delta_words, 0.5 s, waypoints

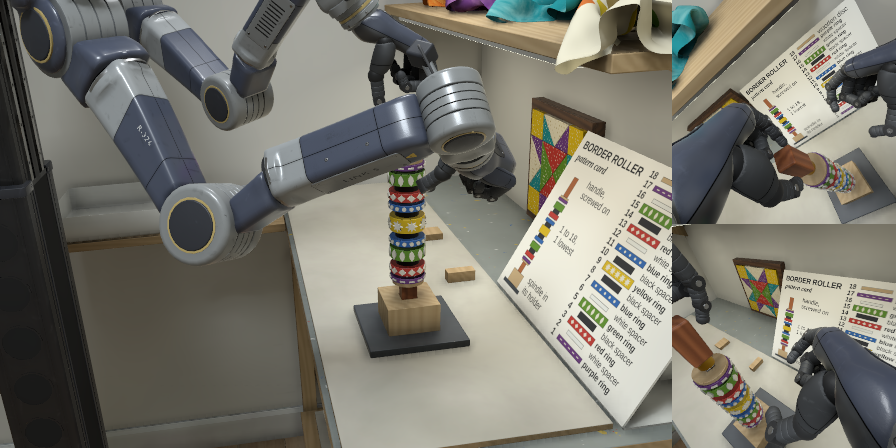R 138 274 856, -33 70 63, 89 0 46, 38, tips 15 10 114, 15 83 115, 6 43 74, -10 40 66, -22 39 59. L 87 190 943, 0 100 0, -99 0 -15, 26, tips 15 -18 125, 15 -75 125, 6 -44 74, -10 -40 66, -21 -39 60. Base. Camera 544, -2 35 94, 100 5 0

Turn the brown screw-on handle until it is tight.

R right 0 open 1t500500500i499500500m500500500r500500500l500500500 L right 1 near 1 tipaway 0 close 13t500490500i499507500m500500499r500500500l500500500 B500500500
